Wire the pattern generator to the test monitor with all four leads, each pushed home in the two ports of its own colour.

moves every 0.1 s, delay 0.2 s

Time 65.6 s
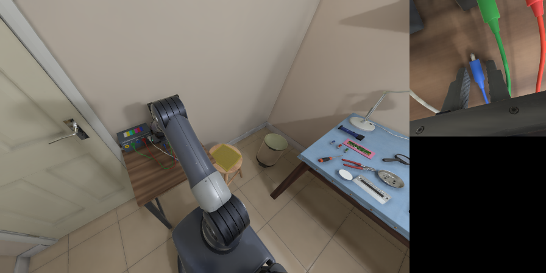C548 R429688404488596524588499548025e471572339

hold
R501499499500500501476
hold
hold
hold
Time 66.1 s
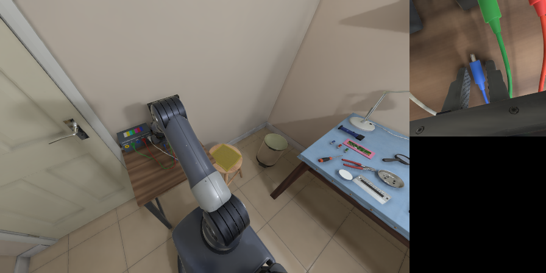C548 R429688404487596524588500548019e471573340

hold
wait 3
R500489499
R498477498
R496467497
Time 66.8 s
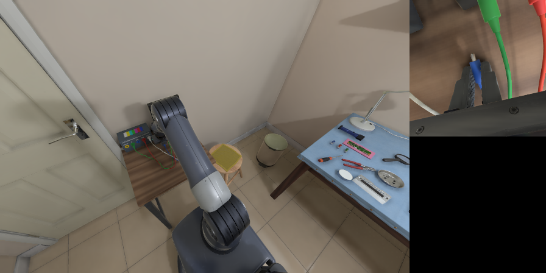C548 R429688404487596524588500548012e471572340

R494464496
R485469493
R476479488500499500500
R466489484500497500500
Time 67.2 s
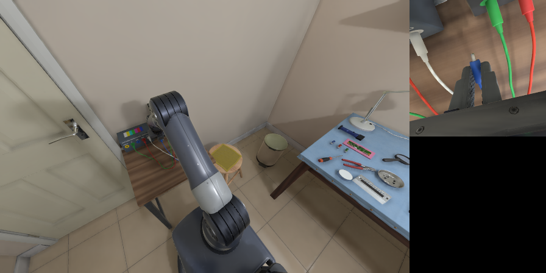C548 R427674403487596524588500547012e473566335

R460495482500497500500
R456499481500497500500
R458501482500497500500
R466504486500497500500
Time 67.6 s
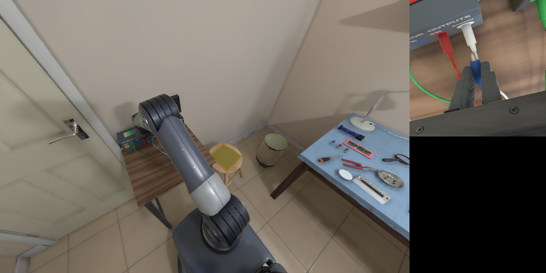C548 R411670396487596523586500551012e467565330

R475509491
R485514498
R493515503
R498509503
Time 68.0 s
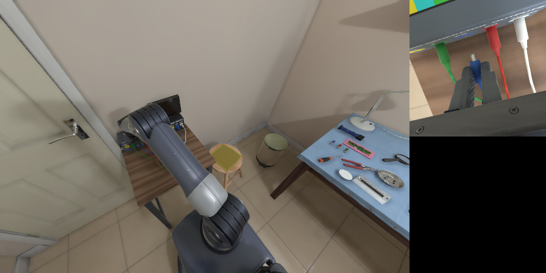C548 R397673391486596523584499554012e459572328

hold
hold
hold
R498499504501500501500
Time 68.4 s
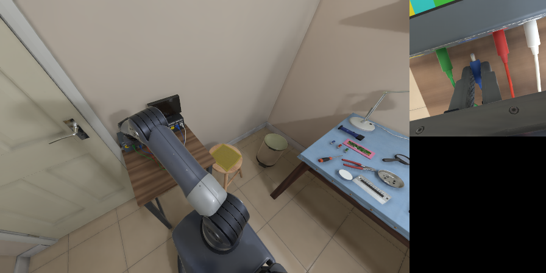C548 R395677392486596523584500554012e457576329

R496499508
R496499509501500501500
R496500507
R496499507501500501500
R496499507
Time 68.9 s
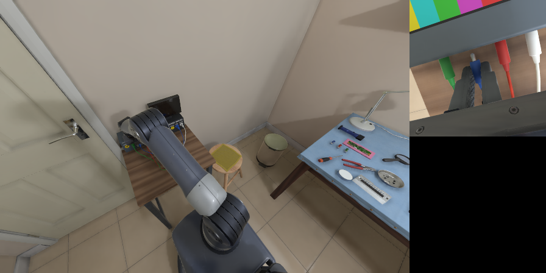C548 R394677395485596524584500554012e456578330

R495498508501500501500
R494499510502500502500
R493499512
R492499513
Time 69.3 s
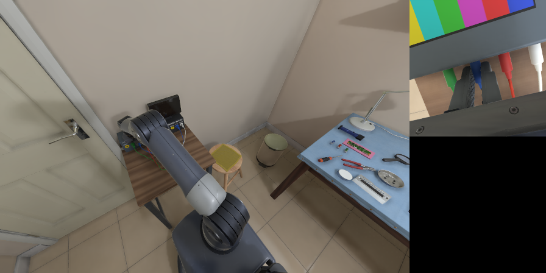C548 R392677397485596524584500554012e455580332

R493499512503500502500
hold
hold
hold
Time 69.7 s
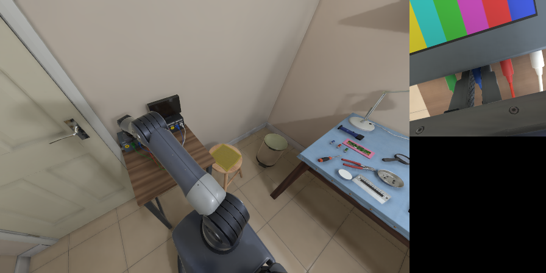C547 R391677398486596523584500554012e454583333

R495499508503500503500
R497499505502500502500
R499499502
R501499500501500501500
R502499499
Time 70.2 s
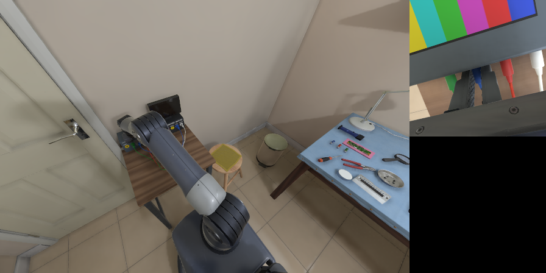C547 R392677398486596523584500554012e454582333

hold
hold
R501499500500500500512
hold
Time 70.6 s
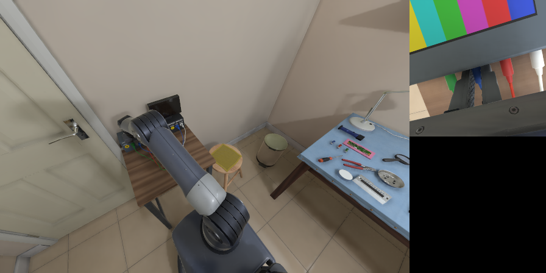C548 R392677397485596524584500554012e455581332

hold
hold
R502497499
R503490497
